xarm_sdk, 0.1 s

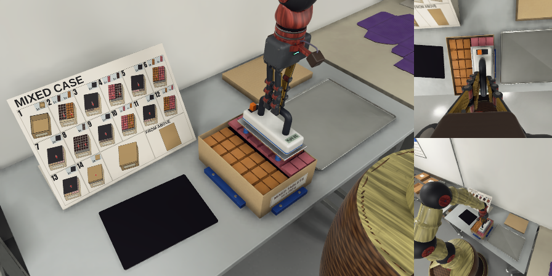R 457 -11 224, 3 1 -100, -1 -100 -1, 17. Base. Camera -6 545 778, 58 -43 -69, -60 -80 -1
arm.set_servo_cartesian([457.3, -11.0, 224.2, -179.5, -1.7, -0.3])
arm.set_gripper_position(111)
base.move(0.0, 0.0, 0.0)

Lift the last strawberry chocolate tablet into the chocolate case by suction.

arm.set_servo_cartesian([463.9, -10.7, 215.1, -179.8, 0.1, -0.3])
arm.set_gripper_position(61)
